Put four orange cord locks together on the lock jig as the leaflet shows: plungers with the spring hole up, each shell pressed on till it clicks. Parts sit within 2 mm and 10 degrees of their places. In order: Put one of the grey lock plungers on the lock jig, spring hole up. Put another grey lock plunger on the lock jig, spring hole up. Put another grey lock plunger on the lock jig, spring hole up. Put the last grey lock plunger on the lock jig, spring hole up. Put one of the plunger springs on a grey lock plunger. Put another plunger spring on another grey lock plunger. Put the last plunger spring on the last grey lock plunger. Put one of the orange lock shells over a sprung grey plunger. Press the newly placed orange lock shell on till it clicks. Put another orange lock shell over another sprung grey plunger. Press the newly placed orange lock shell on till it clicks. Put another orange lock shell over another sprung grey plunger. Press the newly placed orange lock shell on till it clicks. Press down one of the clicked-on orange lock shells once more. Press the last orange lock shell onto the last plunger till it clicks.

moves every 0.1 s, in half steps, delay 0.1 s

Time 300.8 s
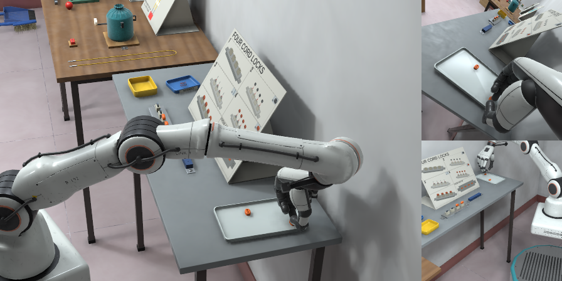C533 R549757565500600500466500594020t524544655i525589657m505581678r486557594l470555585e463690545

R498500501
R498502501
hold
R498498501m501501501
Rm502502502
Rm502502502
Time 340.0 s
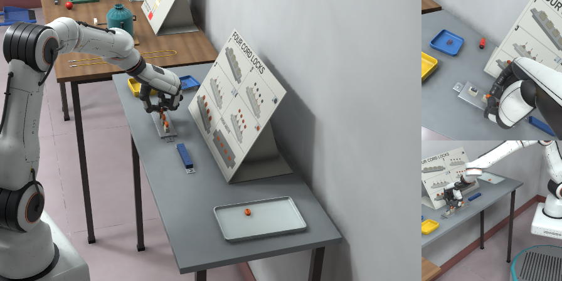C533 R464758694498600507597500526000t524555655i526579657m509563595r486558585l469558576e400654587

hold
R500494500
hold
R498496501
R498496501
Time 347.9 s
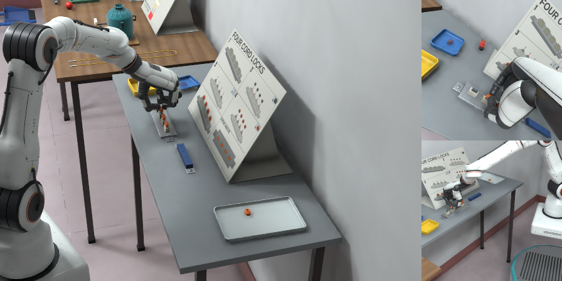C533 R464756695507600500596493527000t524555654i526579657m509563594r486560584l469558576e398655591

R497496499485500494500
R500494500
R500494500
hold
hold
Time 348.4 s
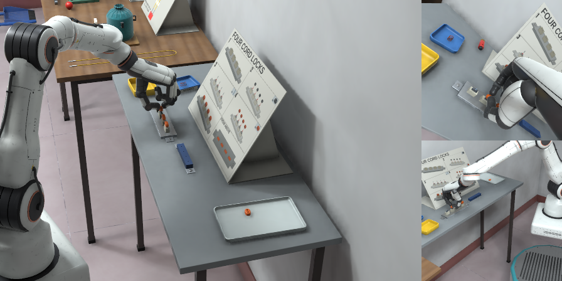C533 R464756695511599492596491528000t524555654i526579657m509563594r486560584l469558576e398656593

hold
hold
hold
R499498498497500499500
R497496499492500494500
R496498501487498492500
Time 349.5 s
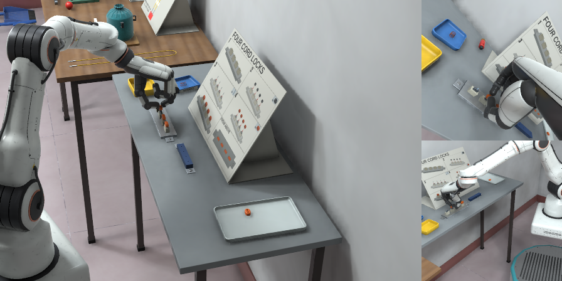C533 R464756695517597483595489529000t524555654i526579657m509563594r486560584l469558576e398659598

R499502498
R499502498
R499502498
hold
hold
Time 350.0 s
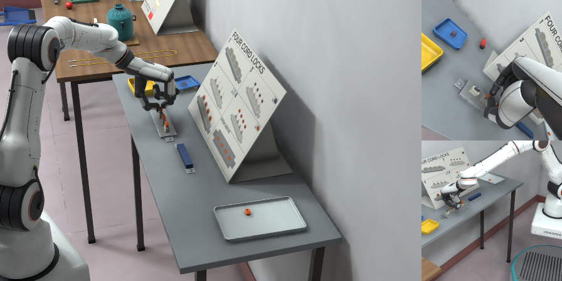C533 R464757696517597483595489529000t524555654i526579657m509563594r486560584l469558576e398659599

hold
hold
hold
R499496496506500498500
R498494494509500497500
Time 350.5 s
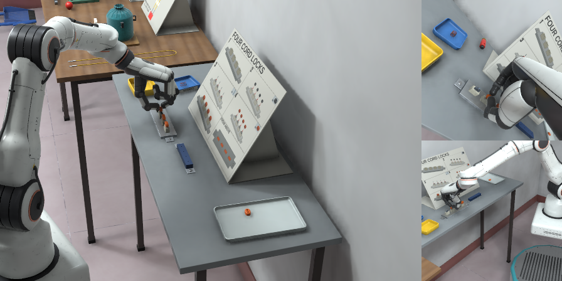C533 R464756696517597484595488529000t524555654i526579657m509563594r486560584l469558576e398659598

R500492494513500500500
R500492494513500502500
R502490493514500504500
R502490493514500504500
hold
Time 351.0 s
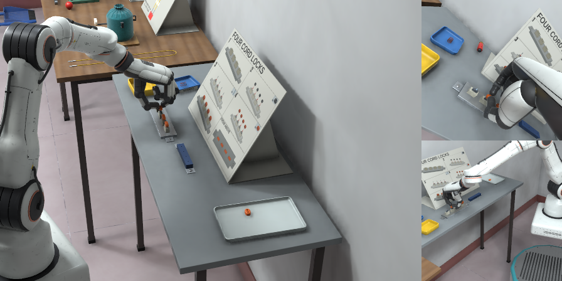C533 R464755695516599496595486527000t524555654i526579657m509563594r486560584l469558576e397655592

R499494496
hold
hold
hold
R501498497501500508500
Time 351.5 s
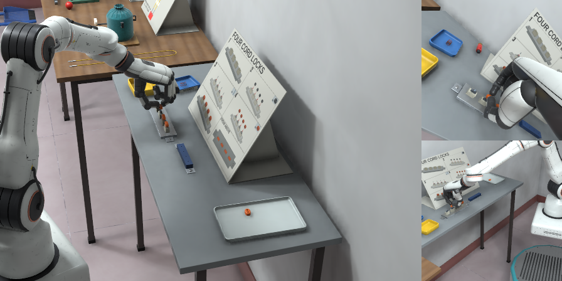C533 R464754695516599497595486527000t524555654i526579657m509563594r486560584l469558576e397655591

R504500499499500515500
R506500500496500520500
R506500500496500520500
R506500498496500518500
R503500497496500514500
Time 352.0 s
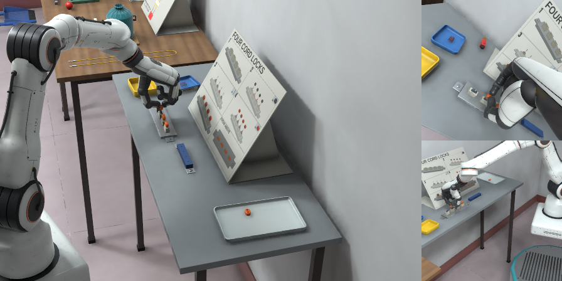C533 R464755695499600493596503527000t524555654i526579657m509563594r486560584l469558576e401657593

R502500499499500509500
R501500497
hold
hold
R499498498
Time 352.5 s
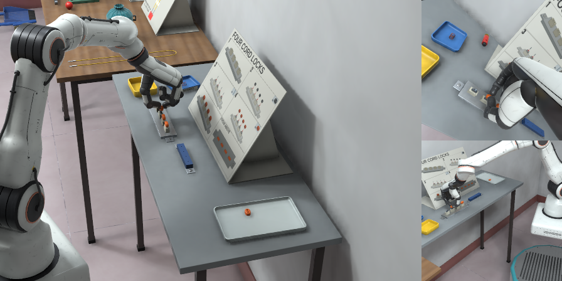C533 R464756695495600493596507527000t524555654i526579657m509563594r486560584l469558576e402657594

hold
hold
hold
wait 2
Rt500502499i501496498
R499498496502500499500
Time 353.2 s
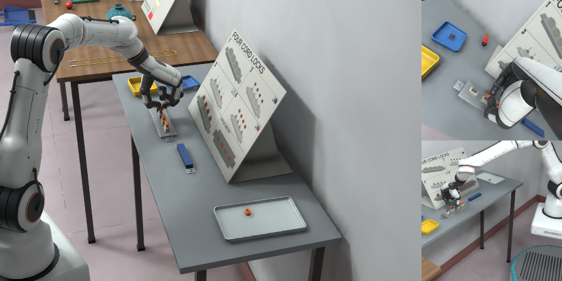C533 R464756695495600493596506527000t524554654i526579657m509563594r486560584l469558576e402657594

R497498497504502499500
R497498497505502496500
R497498497504500492500
R497498497505500490500
R497500497504500486500
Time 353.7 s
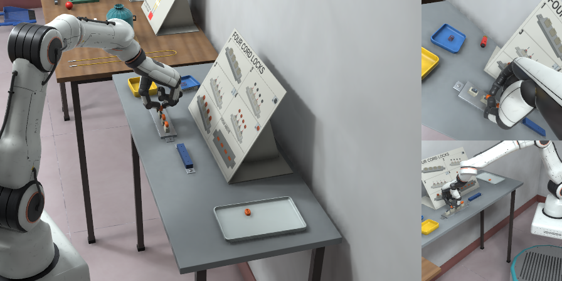C533 R464756695500600496596501527000t524554654i526578657m509563594r486560584l469558576e400656592

R496500495503500484500
R494502496504500482500
R497502497505500484500
R497504497504500486500
R499506496
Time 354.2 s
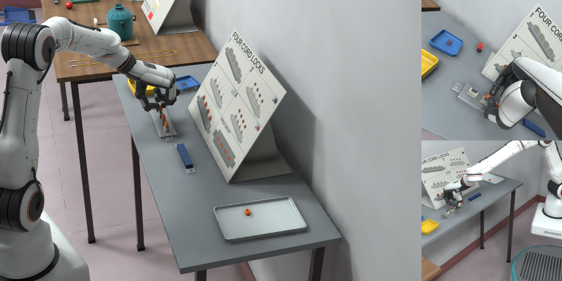C533 R464756695515599500595486526000t524554654i526578656m509563594r486560584l469558576e397655590

R499498498500500500500
hold
hold
hold
hold
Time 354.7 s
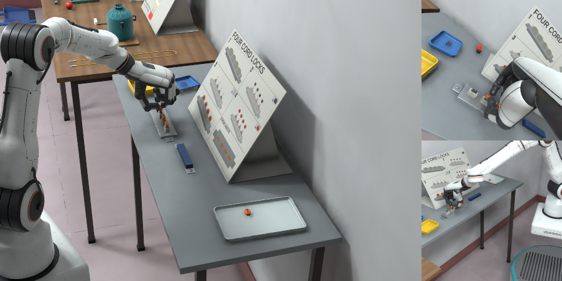C533 R464756695515599500595486526000t524554654i526578656m509563594r486560584l469558576e397655590

hold
hold
R499498498501500497500
hold
R499498496504500499500
R498496494512500492500t501503499i500498499
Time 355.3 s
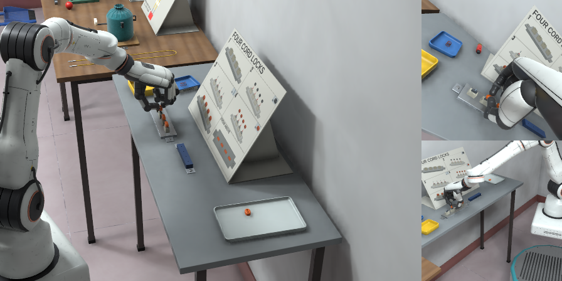C533 R464756695516599501595484526000t524554654i526578656m509563594r486560584l469558576e397654590

R498496494518500485500
R494498496517498482500
R494500496515498480500
R494500496511500482500
R495502497508500485500
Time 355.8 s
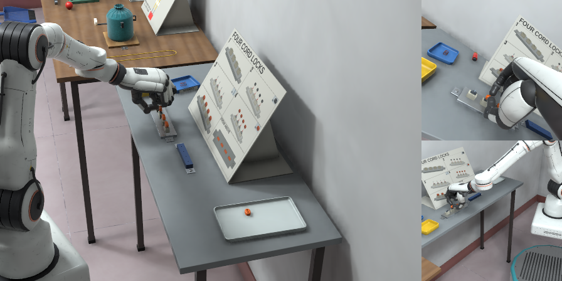C533 R463755695531594515591466524000t524554654i526578656m509563594r486560584l469558576e394653587

R497502499503500491500
hold
hold
hold
hold
R501498497499500503500
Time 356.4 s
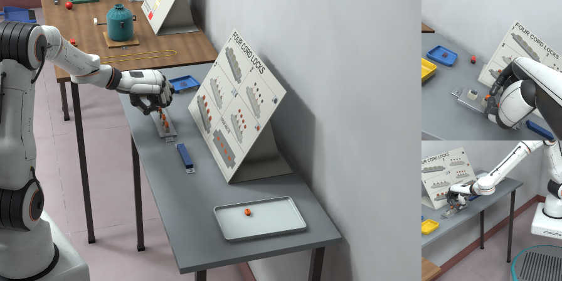C533 R463756695535592516590462523000t524554654i526578656m509563594r486560584l469558576e394653587

R504498499495500510500
R504498499492502515500
R506500498491502516500
R504500499494500513500
R502500499497498509500
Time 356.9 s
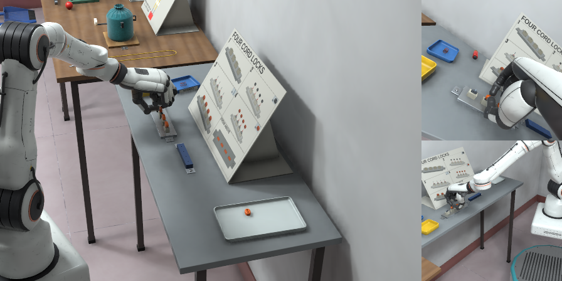C533 R464756695524596510593474525000t524554654i526578656m509563594r486560584l469558576e395653588

hold
R501498497501500502500
hold
R499498498
hold
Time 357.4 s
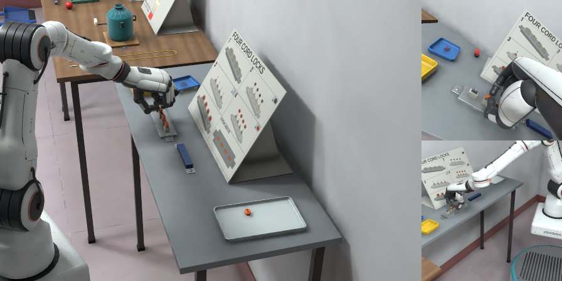C533 R464757695522597510594476525000t524554654i526578656m509563594r486560584l469558576e396653588

R499498498499500498500t501506498i500496499m500500499r499500499l500500499
R497500499498500494500t501507497m500500498r499501497l500501498
R497500499497500492500i501495498m500501497l500501497
R499502498m500501497r500501497
R499502498r500501498l500500498
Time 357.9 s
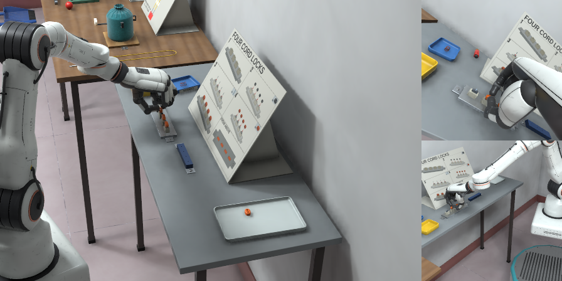C533 R464757695526596508593473526000t524555655i526578657m509564591r486560581l469559574e395654589

R499502498
hold
R499502498
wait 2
R499504496
R499506496
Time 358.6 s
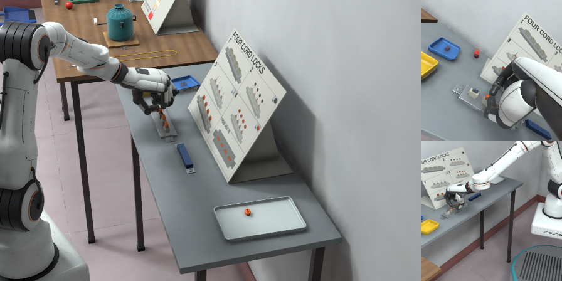C533 R464757695526596509593473525000t524555655i526579657m509564590r486561580l468559573e395654589

R501506497
R501506497
hold
hold
R499504498498500501500t501503498i501497499
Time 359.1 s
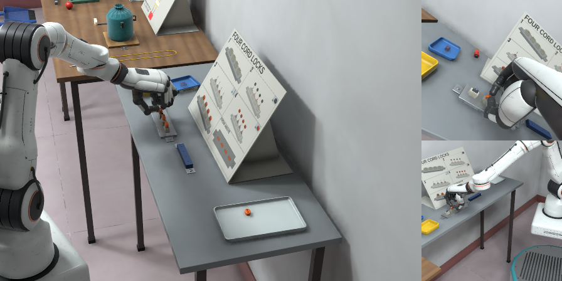C533 R464757695526596509593473525000t524555655i526579656m509564590r486561580l468559572e395654589

R501502497t500499500i500499500
R501500497i500501500
R499498496t500498500i500502500
R499496496t500497500i500503500
R499492498t500497500i499504500
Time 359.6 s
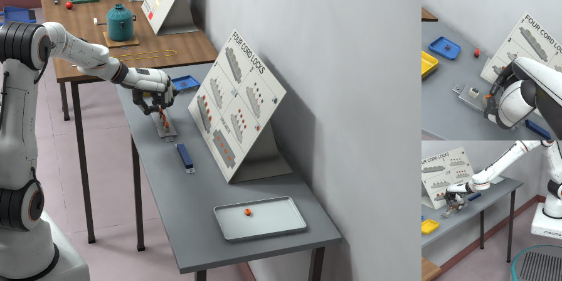C533 R464757695525596508593473526000t524553654i526580656m509564590r486561580l468559572e395654589

R501486497t500497500i499504500m500499504r500499502l500499502
R501480497m500499508r500498506l500499504
R501478491m500500508r500498505l501499504
R503478484m500501506r500498509l502498507
Rm500500503
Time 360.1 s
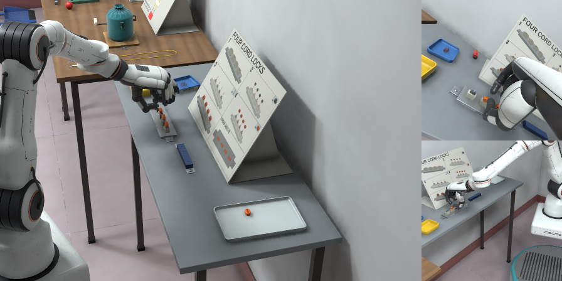C533 R464753694525596508593473526003t524550654i525584656m509563598r486559585l469557577e395652586

R501494496m500500503r500499507l500500504
Rm500500503r500500503l500500502
Rm500500503r500500502l500500502
R501498496501500502500m500500503
R504496488500500506500l501500502
